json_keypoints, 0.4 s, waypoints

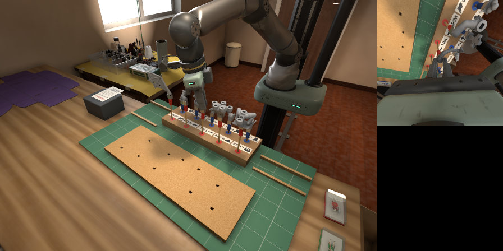R 654 -121 164, -16 19 -97, -92 -40 8, 13. Base. Camera 1122 138 491, -66 -44 -61, -56 83 0
{"arm": {"points": [673.5, -144.3, 280.6, 669.0, -114.9, 163.2, 638.9, -127.9, 165.7]}, "base": [0.0, 0.0, 0.000]}

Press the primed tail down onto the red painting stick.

{"arm": {"points": [680.5, -135.6, 280.7, 671.3, -110.7, 162.7, 643.9, -123.1, 166.1]}, "base": [0.3, 0.0, 0.000]}
